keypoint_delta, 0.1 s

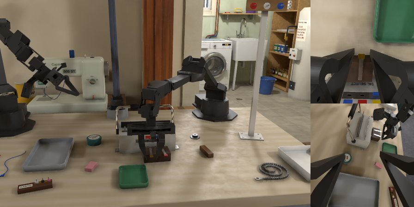R -273 259 947, 73 68 6, 33 -27 -91, 66. L -10 435 838, 1 100 -4, -100 1 -8, 29. Camera 470, 0 30 96, 100 -1 0

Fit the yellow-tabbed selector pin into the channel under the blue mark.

R500500500500500500500499500 L500501500510499501489500499
